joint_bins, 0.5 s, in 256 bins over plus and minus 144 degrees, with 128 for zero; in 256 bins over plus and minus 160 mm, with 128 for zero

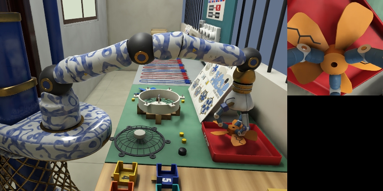R joints -5 62 26 42 -23 80 -98, 672 158 862, -2 0 -100, -52 86 1, 31, tips 0 -25 132, 20 11 132, -20 11 131. Torso joints 455. Base. Camera 613 -569 1256, -33 87 -38, 93 36 1

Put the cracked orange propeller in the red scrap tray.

128 131 127 128 128 125 128 30 128 128 128 128 128 128 128 128 128 128 128 128 128
